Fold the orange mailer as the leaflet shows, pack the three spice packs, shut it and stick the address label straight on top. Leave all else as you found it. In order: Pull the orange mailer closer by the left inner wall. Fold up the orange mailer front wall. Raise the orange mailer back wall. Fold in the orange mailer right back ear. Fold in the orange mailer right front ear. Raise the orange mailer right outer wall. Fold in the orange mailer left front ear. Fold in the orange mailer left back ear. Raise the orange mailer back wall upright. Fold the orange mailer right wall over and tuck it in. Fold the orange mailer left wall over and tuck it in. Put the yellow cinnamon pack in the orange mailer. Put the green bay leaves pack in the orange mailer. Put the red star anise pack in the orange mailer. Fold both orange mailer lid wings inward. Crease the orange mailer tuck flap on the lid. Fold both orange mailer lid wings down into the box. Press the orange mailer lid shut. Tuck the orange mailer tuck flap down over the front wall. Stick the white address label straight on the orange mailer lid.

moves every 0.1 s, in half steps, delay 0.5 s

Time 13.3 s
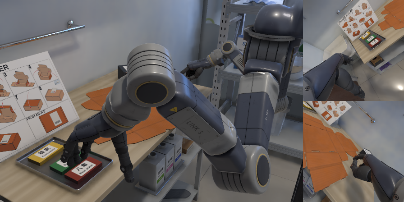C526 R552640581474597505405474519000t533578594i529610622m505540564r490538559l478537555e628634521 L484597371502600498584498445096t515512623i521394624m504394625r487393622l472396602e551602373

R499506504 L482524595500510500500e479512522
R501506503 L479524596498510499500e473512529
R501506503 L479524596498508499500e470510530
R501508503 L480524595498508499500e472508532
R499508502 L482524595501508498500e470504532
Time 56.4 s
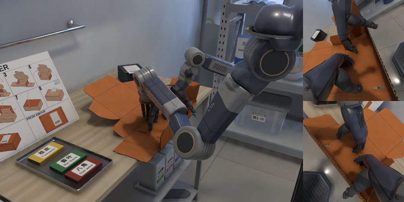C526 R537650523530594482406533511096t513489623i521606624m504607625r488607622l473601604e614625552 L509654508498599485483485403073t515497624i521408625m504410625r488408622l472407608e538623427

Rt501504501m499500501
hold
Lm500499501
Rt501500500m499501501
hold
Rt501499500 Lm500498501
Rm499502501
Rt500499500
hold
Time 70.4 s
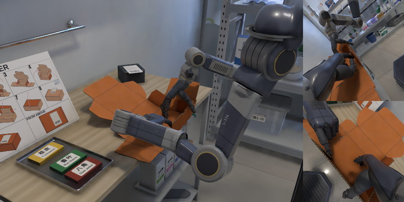C526 R537650523529594482406532511096t515489623i521606624m504607625r488607622l472603603e615626551 L517655487523592533448540425000t532422594i529390621m505460564r490463559l478462555e549626409

L448492450491468490500
L447494452489468490500
L445500457489468488500i499500500
Rm499511499 L446506466490468486500e483488481
L448514480489470483500
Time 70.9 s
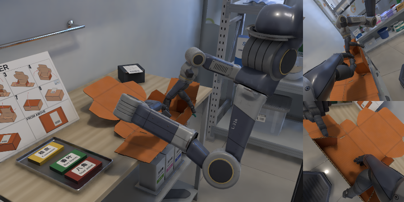C526 R537650523529594482406532511096t515490623i521606624m504607625r488607622l472603603e614626551 L510639478518592534474538411000t532422594i530389621m505460564r490463559l478462555e554626404

L448520492490472482500
L449526501490474480500
L448528503491474478500
L448528503491474478500
Rt501502500 L450528504490474480500
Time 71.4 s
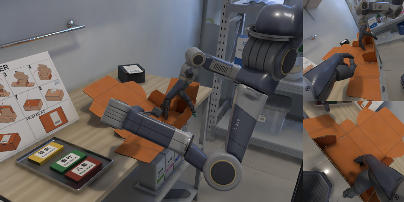C526 R537650523529594482406532511096t515491623i521606624m504607625r488607622l472603603e614626551 L497639467519593531503531405000t532422594i529390621m505460564r490463559l478462555e552624401

L459532507493474478500
L478534514495474477500
Rt500501501m498512498 L495538521497474478500
L506540525498474476500
Rm498513497 L515534531498478480500
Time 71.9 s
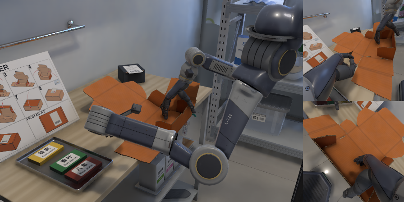C526 R537650523529594482406531511096t515491623i521606624m504606626r488607622l472603603e614626551 L481646466533590528536516408000t532422594i529390621m505460564r490463559l478462555e541619401

L522520541500488489500e514510509
Rt501502500m499512497 L521504537502502501500
L512488519506514513500
Rt500501500 L506482506510524518500
L505484504512528521500
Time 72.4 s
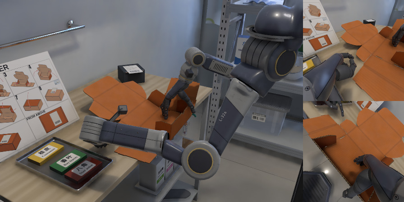C526 R537650523529594482406531511096t515490623i521606624m504606626r488607622l472603603e614626551 L478655471544583534557503418000t532422594i529390621m505460564r490463559l478462555e540620405

L502488505511528523500i502500500
L504488506509530522500i503500500
Rm500511498 L508488507509530522500
L509490510510526525500i503499500
L509492510512524525500
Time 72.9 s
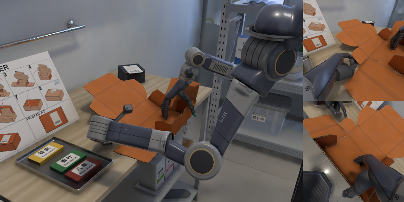C526 R537650523529594482406532511096t516491623i521606624m503607625r488607622l472603603e614626551 L481656477543583535553508416000t532422594i527390621m505460564r490463559l478462555e542621406

Rm500511499 L513492511512524525500
L514494513510522527500
L515494518511518529500
Rt499501500 L517494525513516530500
Rm500510498 L520498533515516529500i500499500e518512504
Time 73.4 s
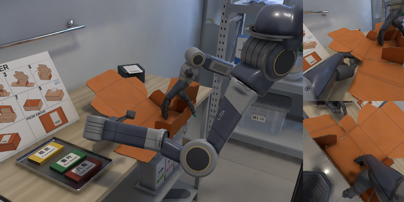C526 R537650523529594482406532511096t516491623i521606624m504607625r488607622l472603603e614626551 L482653479532588535524528407000t532422594i530390621m505460564r490463559l478462555e540620407

L525506538510510525500
Rt499501500 L528510542503500516500i500499499
L530516542497490509500i500500499
L529524540494484504500
Rm500510499 L524532536491482501500
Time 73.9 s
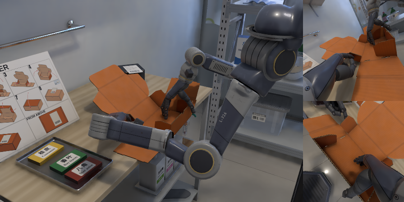C526 R537650523529594482406532511096t516491623i521606624m504607625r488607622l472603603e614626551 L485651483516590540500540408000t532422594i530390622m505460564r490463559l478462555e543622409

L514540532489482500500
L507534523494486500500
L503516510
L502506501497498501500i499501501
Rm500509499
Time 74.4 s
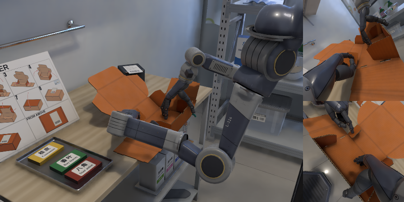C526 R537650523529594482406532511096t516491623i521606624m504607625r488607622l472603603e614626551 L492656495502591541498541409000t532422594i529390621m505460564r490463559l478462555e554629413

Li499503502
Rt498501500 Li499504502
hold
hold
Rm500508499
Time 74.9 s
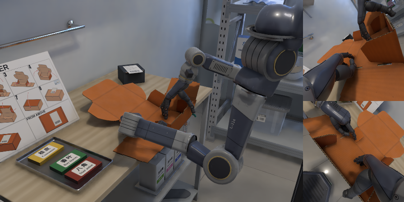C526 R537650523529594482406531511096t516491623i521606624m504607625r488607622l472603603e614626551 L494661499498593538505538408000t532422594i529388620m505460564r490463559l478462555e557630414

Li500503501
Rt499501500
Li500504501
Rt500501500
Li500505502
hold
Li499506502
Rm500507499
hold
hold
Rm499507499
Li500506502
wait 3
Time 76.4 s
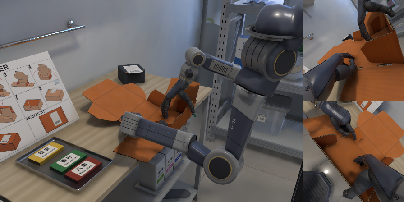C526 R537650523529594482406531511096t516492622i521606624m504607625r488607622l472603603e614626551 L494661499498592538505538408000t532422594i529389621m505460564r490463559l478462555e557630415

Li499507503
hold
Rm500506500
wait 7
Li500507502
hold
L503490499500502500500
Rt500500501 L508456496504506499500
Rm499506500 L512426491509508499500
L512416489511508500500i500497499e486492485
L508426482507504492500i500495498
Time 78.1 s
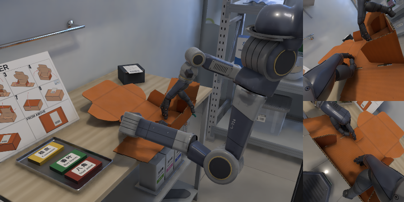C526 R537650523529594482406531511096t516492622i521606624m504607625r488607622l472603603e614626551 L494661499498592538505538408000t532422594i529390621m505460564r490463559l478462555e557630415

L497450465500496481500i500495498
Rt500502500 L488470456494488475500i500497499
L483480452489484471500
R502512501t500503501 L483484452487484470500i500499500
R494512504t499501500 L486486450489484471500
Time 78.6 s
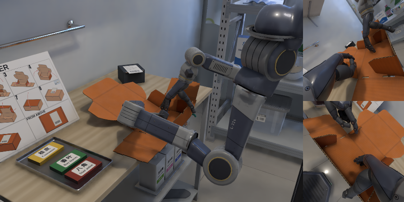C526 R537650523529594482406531511096t516490623i521606624m504607625r488607622l472603603e614626551 L496643496502590545502544410000t532422594i529393622m505460564r490463559l478462555e555629412

R487512506498502493500 L486486450489482471500
R484510509 L483488452489482471500
R483510511498502495500 L484488456489484471500
R483510511498504495500m498513498 L483488462489484471500
R483510511m498514497 L486492474491482471500e479482482
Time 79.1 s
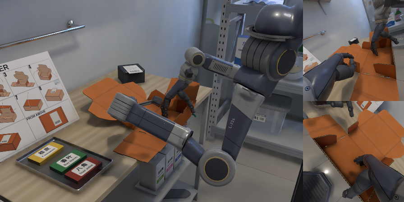C526 R536650524529594482406531511096t516490623i521606624m504605626r488607622l472603603e614626551 L493637484519590539523534409000t532422594i529390621m505460564r490463559l478462555e551626408

R485510512499502496500m497515497 L487496489495480473500
R488510511499502496500m497516497 L486498504497480471500
Rm497516497 L487500514499480472500
Rm497516497 L487502519499480472500
Rm497516497 L488502517499478472500
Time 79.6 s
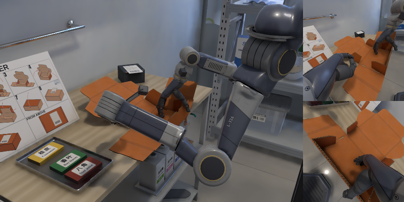C526 R531650526530594481406532513096t515491623i521606624m505601626r488607622l472603603e610624553 L489634472537586535545516412000t532422594i529390621m505460564r490463559l478462555e546623404

Rt500501501m497517497 L488502517500478475500
Rm497517497 L488502517500478475500
Rm497517497 L489502519499478472500
Rt501502500 L487502519499478472500
Rt501503500m497517496 L488502517499478472500
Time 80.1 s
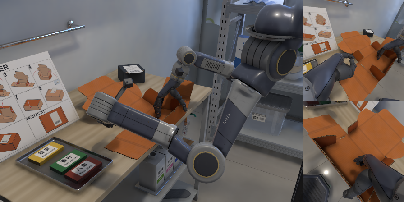C526 R529650527529594481406532513096t515491623i521606624m504604625r488607622l472603603e608622554 L486633475554573543565497424000t532422594i529390621m505460564r490463559l478462555e542620404

L490502518499478472500
Rt500501500 L490502518498478474500
L490502518500478475500
L490502518501478473500
L490502518499478472500
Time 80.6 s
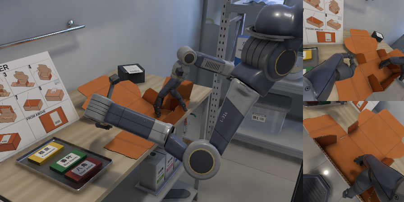C526 R529650527529594481406532513096t516491623i521606624m504605625r488607622l472603603e608622554 L482634480561557555576477440000t532422594i529390621m505460564r490463559l478462555e540620406

Rt499501500m498514497 L491502514499482478500
Rm498514498 L495500507500492489500
hold
L501500503
Rm498513497
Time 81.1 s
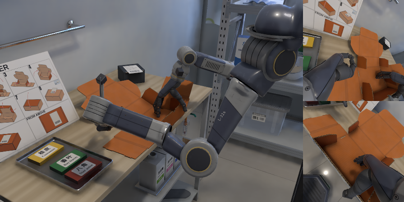C526 R529650527529594481406532514096t516491623i521606624m504608625r488607622l472603603e608622554 L479633485561541568579456456000t532422594i529390621m505460564r490463559l478462555e539620409

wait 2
Rt499501500m499513497
hold
Rt498501501m499513498 Li498501501
Lt493512514i492505503
Rm499512498 Lt491524522
Lt491522519
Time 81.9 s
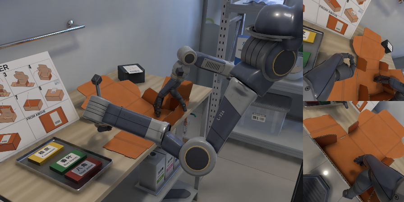C526 R529650527529594481406531514096t516492622i521606624m504607625r488607622l472603603e608622554 L479634486560539570578452459000t532422594i529390621m505460564r490463559l478462555e539620409

Lt493525515i499498499
Lt495532512
Rt500501500 Lt497534509
Rt500502500m499511497 Lt499536505i500500501
Lt499536499
Rt500501500 Lt498536494i501500500
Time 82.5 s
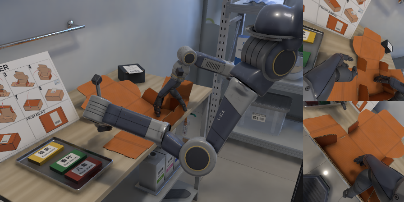C526 R529650527529594481406531514096t515491623i521606624m504607626r488607622l472603603e608622554 L479634486560539570578452459002t523445615i521395624m505460564r490463559l478462555e539620409

Rm498511498 Lt497534490i500499500
Lt497523491
hold
Rm498510498
hold
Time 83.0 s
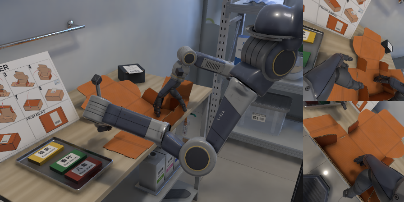C526 R529650527529594481406532514096t515492623i521606624m504607625r488607622l472603603e608622554 L479634486560539570578452459063t519505625i521393624m505460564r490463558l478463555e539620409

Rm498510499
hold
hold
hold
Rm499510499
hold
hold
Rm499510498
hold
Rm498509498
hold
hold
hold
hold
Rm499509499
hold
hold
hold
hold
Rm498508499
hold
hold
Rm499508500
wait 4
Rm498508499
L500512513499498497500e494496498
L494536534494496492500
L491552550493496489500
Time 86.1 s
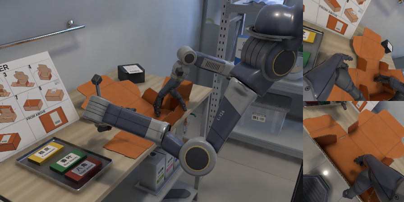C526 R529650527528594481406531514096t516491623i521606624m504606626r488607622l472603603e608622554 L479634486560539570578452459087t516528616i521391623m505460564r490463558l478463555e539620409

L491556556491496488500
L495550556493496489500
Rm499508498 L503538552494496492500
L512522551
L520508552
L527496543502498501500
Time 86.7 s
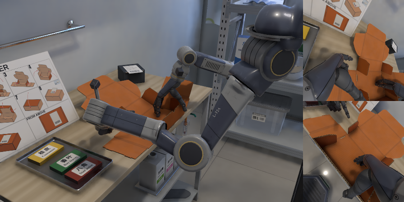C526 R529650527528594481406531514096t516491623i521606624m504606626r488607622l472603603e608622554 L477644496561537570575445463087t516528616i521391623m505460564r490463558l478463555e535618413

L531484528508496503500
L534478512514492507500
L539476499521490507500
L542480489527490507500i501504502e577538487
Rm498508500 L543486485529490508500i502506502
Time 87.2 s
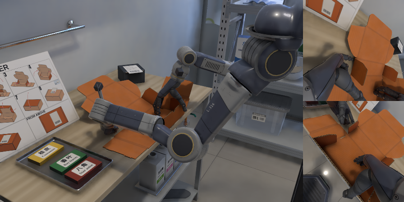C526 R529650527529594481406532514096t516491623i521606624m504607625r488607622l472603603e608622554 L480649508562536570573441466087t516528616i521391623m505460564r490463558l478463555e533618419

L544494484530490506500
L544502484529490508500i501507502
L536504489523494506500i499503501
Rm499508499 Li498498499
L509500503i496494497
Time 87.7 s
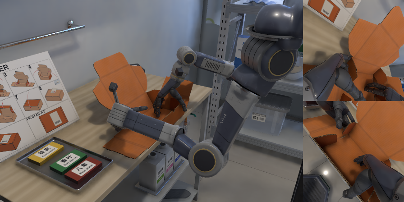C526 R529650527529594481406532514096t516491623i521606624m504607625r488607622l472603603e608622554 L490643508551525582581454463087t516528616i522391623m505460564r490463558l478463555e552629417

Li496494497
L506502502500502500500i497494497
Li499494497
Rm499509499 Li501494497
Li503494497
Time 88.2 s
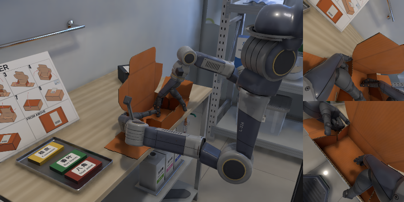C526 R529650527529594481406531514096t515491623i521606624m504606626r488607622l472603603e608622554 L495642505545513588585463462086t516528616i521394624m505460564r490463558l478463555e567633420

Li504496498
Rm499510498 Li504498499
Li502501501
Li500502501
hold
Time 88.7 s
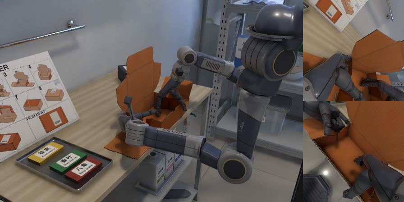C526 R529650527529594481406531514096t515491623i521606624m504606626r488607622l472603603e608622554 L496642506546513588585464461089t516528616i521387621m505460564r490463558l478463555e567633420

Li500502501
Rm499510499
hold
Rt501501501
Rm499511499
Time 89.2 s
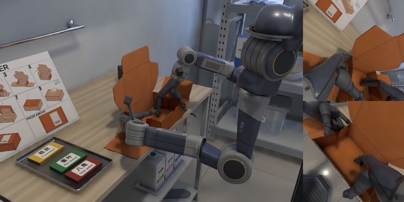C526 R529650527529594481406532514096t515491623i521606624m504606625r488607622l472603603e608622554 L496643506546513588585464461090t516528616i525385620m505460564r490463558l478463555e567633420

hold
hold
Rt500503500
hold
Rm498511498
hold
hold
hold
hold
Rm499512497
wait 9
Rt501501501m499512499
hold
hold
hold
Rt500502500
hold
hold
hold
Rm498513497
hold
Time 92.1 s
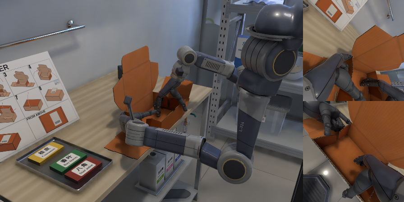C526 R529650527529594481406532514096t516491623i521606624m504606625r488607622l472603603e608622554 L496643506546513588585464461090t516528616i525385620m505460564r490463558l478463555e567633420

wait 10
Rt500501500
Rm499513497
hold
hold
hold
Rt499501501
Rm499513498
hold
Rt500502500
Rm499513498
hold
hold
hold
hold
hold
hold
hold
hold
hold
L506500500
L509500499
Rm499514498 L507500498
hold
hold
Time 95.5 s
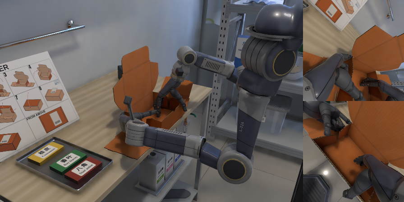C526 R529650527529594481406532514096t515491623i521606624m504606625r488607622l472603603e608622554 L496643506546513588585464461090t516528616i525385620m505460564r490463558l478463555e567633420

hold
hold
hold
Rm499514497
hold
Rt501501500
hold
hold
Rt500500501
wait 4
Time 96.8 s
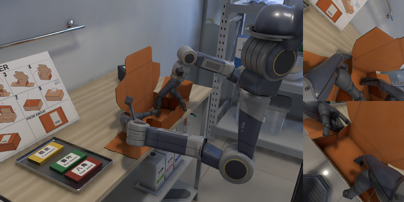C526 R529650527529594481406531514096t516490623i521606624m504606626r488607622l472603603e608622554 L497642505546513588585464461090t516528616i525385620m505460564r490463558l478463555e568633420

hold
Rt499502500m499514496
hold
hold
hold
hold
hold
Rm499514498
hold
R502510501498500495500
hold
hold
hold
hold
hold
hold
Rm498514497
hold
Rt500501500
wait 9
Rm499515498
hold
hold
Rm499515497
hold
hold
R503512499m499515496 L506508502505500504500
L508518503512498508500
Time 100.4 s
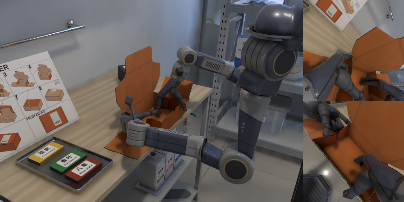C526 R529650527528594481406531514096t516491623i521606624m504606626r488607622l472603603e608622554 L497642505546513588585464461090t516528616i525385620m505460564r490463558l478463555e568633420

L509522503514496509500
L509522503512496508500
L508516503507498505500
Rm499515496 Lt498498501
Lt495495503
Lt494494503l502500499
Rt500498501m499515497 Lt492494502
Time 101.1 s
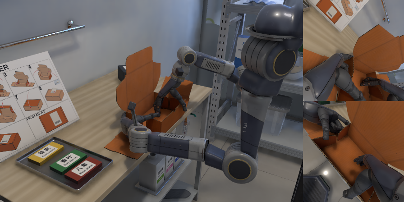C526 R529650527529594481406531514096t515491623i521606624m504606625r488607622l472603603e608622554 L497645505543508590588472461091t516528616i527385620m505460564r490463558l478463555e572634422

Rt500497501 Lt491498500l502499499
Lt491503497l501499500
Rt500499500
Lt495504497l500500501
R504500499t500502500i500488501m500496500r500493500l500494503 L506508502501502498500t496501499l499501501
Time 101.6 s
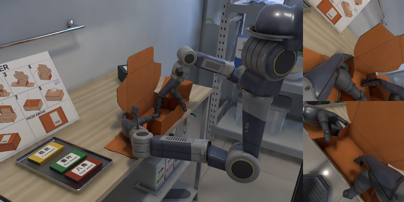C526 R529650527529594481406532514096t515491623i521606624m504606625r488607622l472603603e608622554 L497646506542508591589474461087t519524618i527385620m505460564r490463558l478463554e573634422

R510480495t500501500i500484501m500488500r500488500l500490505 L506508500498506493500t496499501l499501502
R511454493501494498500i500487500r500489500l500490505 L506508500496508492500t496498501l499501502
R508432494506484508500i500495500m500487500r500489500l500495502 L506508500499506496500l500501501
R506426496510476514500t500510502i500497500m500499500r500492500l500497501e482476528 Lt498500500l501500499
R503428499514474515500t500525503i500490500m500497500r500494500l500497501
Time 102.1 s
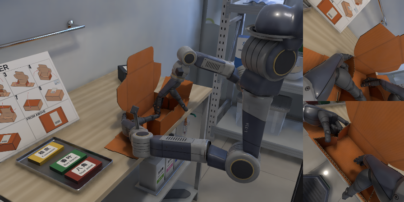C526 R529650527529594481406532514096t515487623i521606624m504606625r488607622l472603603e608622554 L497646506542508591589474462088t516525617i527385620m505460564r490463558l479462554e572634422

R500432500513472517500t500510501i500497500m500495500
R501436503510472518500t500508499
R507446515510474518500t500498499m500496500
R517462531505474521500t500502499
R525476545503472522500t500508500i500496500m500497500
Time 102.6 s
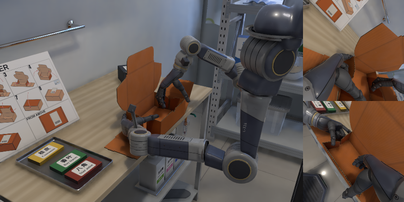C526 R530635527525596490403525503081t515494624i521588625m504593625r488589622l472590609e604618560 L498646506545508589586470460087t515525618i526385620m505460564r490463558l478463555e571634422

R528486554500474523500t500502500i500501500m500499500
R528490559500474523500
R530492559501474522500e568518492
R530492559501472522500e563514490
R530492559500472523500e554514485
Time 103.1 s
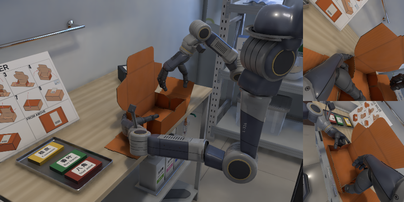C526 R532621532507600503402507479065t515506624i521585625m504587625r488587622l472589609e610617564 L498646506545508589586470459087t516524618i526385620m505460564r490463558l479463555e571634422

R530492559500474523500
R530492559500474523500
R528492559500474523500
R528492559501474522500
R526498560497474522500
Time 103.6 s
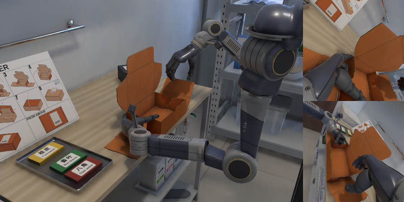C526 R539618548483599502412486455063t515508624i521586625m504586625r488587622l472589609e628622561 L498646506545508589586470459087t516524618i526385620m505460564r490463558l479463555e571633422

R520508558491478525500
R514518556485480524500
R511526553481482523500
R510530550481484523500
R508534549481484523500
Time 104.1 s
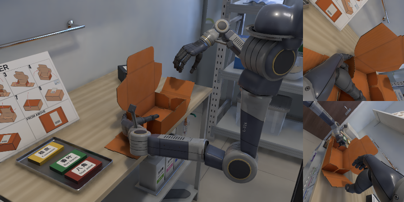C526 R545616563464593496429470437063t515508624i521586625m504586625r488587622l472589609e634623559 L498646506545508589586470459087t516525618i526385620m505460564r490463558l479463555e571633422

R506546544481486519500
R505566535483490513500
R500576519488492509500e486490516
R492572497494496504500
R486562478497498501500
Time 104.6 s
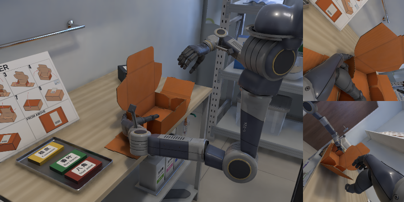C526 R549622579444578473454443432063t515508624i521586625m504586625r488587622l472589609e634621562 L498646506545508589586470460087t515525618i526385620m505460564r490463558l479463555e571633422

R482552466
R485538469
R491518482
hold
hold
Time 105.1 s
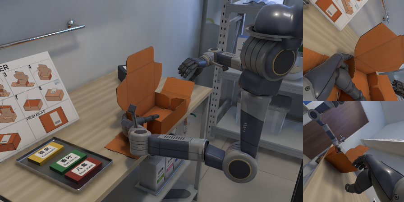C526 R549638585439568459466431436063t515508624i521586625m504586625r488587622l472589609e630620564 L498646506544509589587470460087t515525618i526385620m505460564r490463558l479463555e571634422

hold
hold
R498478480
R494460462503502499500
R487458453508504496500
R480460448510502495500
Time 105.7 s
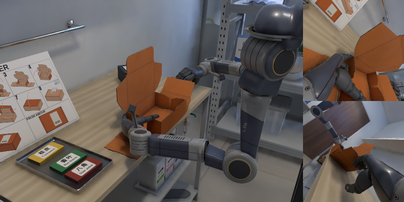C526 R545646579439568459466431436063t515508624i521586625m504586625r488587622l472589609e629622561 L498646506545509589586470460087t515525618i526385620m505460564r490463558l479463555e571634422

R475462449511500493500e505506487
R474466448511500493500
R474468448513500494500
R472470448515498493500m500501501
R470476447520500490500
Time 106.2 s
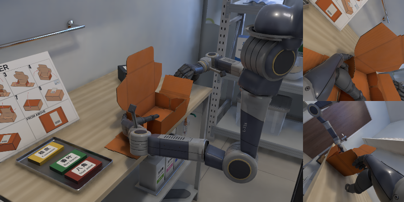C526 R542638570440571463463435434063t515508624i521586625m504586625r488587622l472589609e631626554 L498646506545508589586470459087t515525618i526385620m505460564r490463558l479463555e571634422

R468486446525500488500
R472496454529500485500
R475504464531500483500
R476510466531500483500e479482531
R477514469531500485500i500503500
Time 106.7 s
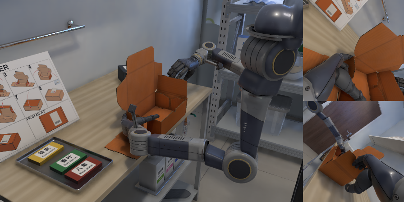C526 R535630558446580472459447426063t515508624i521586625m504586625r488587622l472589609e630627553 L498646506545508589586470459087t515525618i526385620m505460564r490463558l479463555e571634422

R478524471531500485500i500504500m500500499
R481532476529500485500
R488522487518500491500i500504500
hold
hold
